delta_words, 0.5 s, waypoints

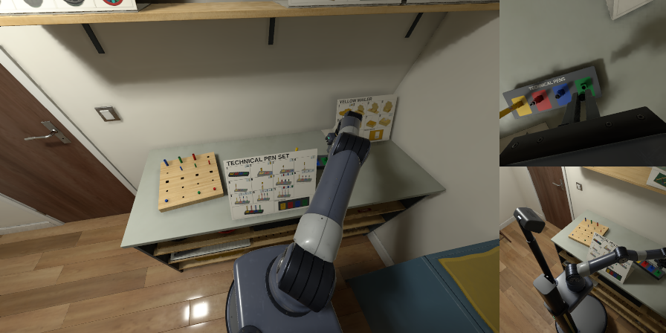R 460 658 687, -1 99 15, 100 0 5, 12. Base. Head -9 49. Camera 1598, 0 76 65, 100 0 0

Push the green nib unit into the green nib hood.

R right 2 down 19 away 1 tipaway 0 close 12 E503499
